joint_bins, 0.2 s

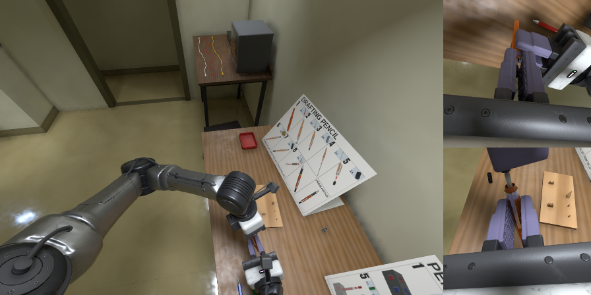R joints 72 20 -127 120 -37 -59 -85, 377 67 136, 58 78 -25, 81 -52 26, 12. L joints 42 37 -54 129 63 -93 51, 387 92 197, 7 -35 -93, -41 -86 30, 8. Torso joints 388. Base. Camera 216 51 751, 46 43 -78, 68 -74 0

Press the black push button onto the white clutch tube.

128 128 128 128 128 128 128 0 128 127 127 128 127 128 128 1 128 128 128 128
